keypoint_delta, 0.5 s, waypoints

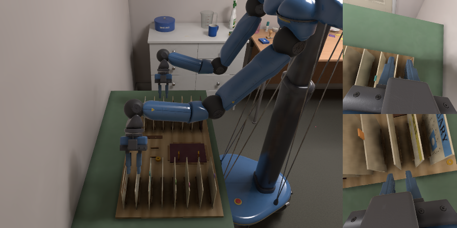R -44 861 1253, 0 85 -53, -100 -1 -2, 26. L -136 770 646, 0 76 -64, -100 -1 -1, 26. Base. Camera 973, 0 62 79, 100 0 0

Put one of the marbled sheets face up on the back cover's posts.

R500512501 L500513500500499500500499500 B500500500
